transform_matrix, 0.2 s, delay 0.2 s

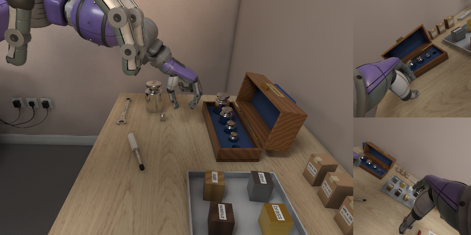R 412 82 317, 0 0 -100, 100 0 0, 96, tips 15 -12 123, 21 106 124, 4 106 125, -13 107 122. L 546 442 84, 5 0 -100, -100 -6 -5, 28, tips 15 -25 124, 23 -68 125, 7 -68 125, -10 -40 66. Camera 511 -146 380, 2 86 -50, 100 -1 3
right matrix: -0.001 1.000 0.000 0.412 1.000 0.001 0.001 0.082 0.001 0.000 -1.000 0.317; gripper: 0.096; thumb: 0.015 -0.012 0.123; index: 0.021 0.106 0.124; middle: 0.004 0.106 0.125; ring: -0.013 0.107 0.122
left matrix: 0.062 -0.997 0.055 0.546 -0.998 -0.062 0.005 0.442 -0.001 -0.055 -0.998 0.084; gripper: 0.028; thumb: 0.015 -0.025 0.124; index: 0.023 -0.068 0.125; middle: 0.007 -0.068 0.125; ring: -0.010 -0.040 0.066

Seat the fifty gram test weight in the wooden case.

right matrix: 0.000 1.000 0.000 0.412 1.000 0.000 0.000 0.082 0.000 0.000 -1.000 0.317
left matrix: 0.096 -0.994 0.047 0.489 -0.995 -0.096 0.003 0.480 0.001 -0.047 -0.999 0.065
